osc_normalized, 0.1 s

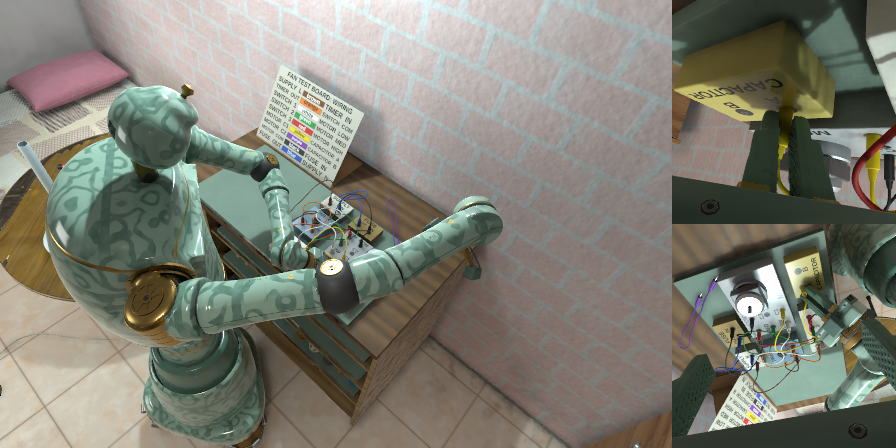R 594 -182 1177, -18 34 -92, -89 -46 0, 110. L 465 -30 872, 71 -12 -69, 18 98 1, 9. Base. Camera 207 -653 1948, 22 60 -77, 96 -26 7

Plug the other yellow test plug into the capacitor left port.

[0.000, 0.000, 0.000, 0.000, 0.000, 0.000, -1.00, 0.000, 0.000, 0.000, 0.000, 0.000, 0.000, 1.00, 0.000, 0.000, 0.000]
